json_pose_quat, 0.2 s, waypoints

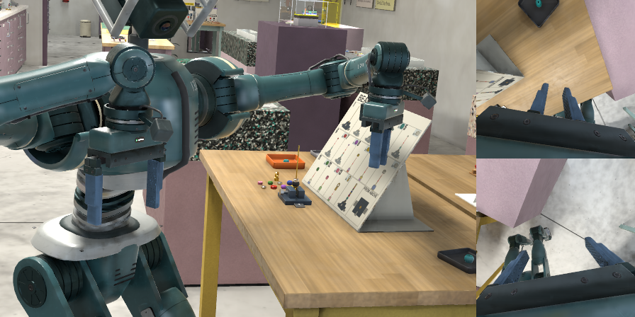R 297 -301 1054, 0 -1 -100, 0 -100 1, 110. L 420 298 1055, 0 0 -100, 7 -100 0, 29. Base. Camera 1021 -1046 1383, -56 79 -23, 81 59 6
{"right": {"position": [0.297, -0.301, 1.054], "rotation": [0.003, 1.000, 0.000, -0.002], "gripper": 0.110}, "left": {"position": [0.420, 0.298, 1.055], "rotation": [0.002, 0.999, 0.037, -0.002], "gripper": 0.029}, "base": [0.000, 0.000, 0.000]}

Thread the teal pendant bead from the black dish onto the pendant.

{"right": {"position": [0.298, -0.300, 1.054], "rotation": [0.000, 1.000, 0.000, 0.000]}, "left": {"position": [0.419, 0.299, 1.055], "rotation": [0.001, 0.999, 0.032, 0.001], "gripper": 0.028}, "base": [-0.014, -0.004, -0.135]}
